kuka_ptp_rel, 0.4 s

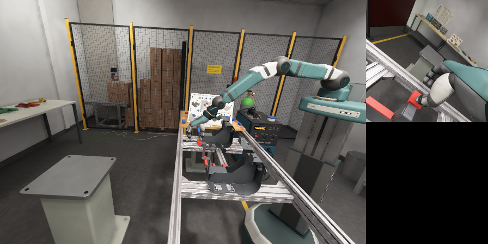R joints 30 75 56 12 7, 717 -351 139, 3 6 -100, 82 -57 -1, 40, tips 15 20 125, 22 74 125, 4 74 125. Torso joints 937. Base. Camera 1233 258 517, -54 -77 -34, -83 55 5

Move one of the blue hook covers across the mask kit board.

PTP_REL {A1 -3.89, A2 -4.29, A3 4.34, A4 -0.28, A5 -1.97}
GRIP(38.9)
